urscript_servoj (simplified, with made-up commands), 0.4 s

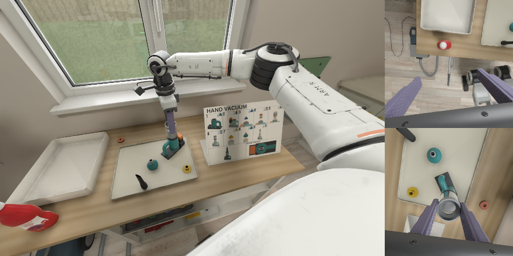R joints 100 26 -102 74 -80 86 145, 555 -155 829, 1 -1 -100, 99 -14 1, 48. L joints -17 130 31 102 129 -90 29, 396 341 1010, 0 0 -100, 0 -100 0, 128. Torso joints 235. Base. Head -28 43. Camera 142 -39 1210, 64 -35 -68, -48 -88 0
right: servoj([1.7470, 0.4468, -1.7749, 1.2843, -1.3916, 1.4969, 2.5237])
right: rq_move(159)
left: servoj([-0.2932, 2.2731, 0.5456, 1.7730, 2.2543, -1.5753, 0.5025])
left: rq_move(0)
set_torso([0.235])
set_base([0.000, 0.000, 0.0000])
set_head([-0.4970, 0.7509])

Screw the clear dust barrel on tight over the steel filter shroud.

right: servoj([1.7359, 0.4454, -1.7823, 1.2796, -1.3883, 1.4857, 2.6146])
right: rq_move(184)
left: servoj([-0.2971, 2.2767, 0.5468, 1.7684, 2.2559, -1.5754, 0.5007])
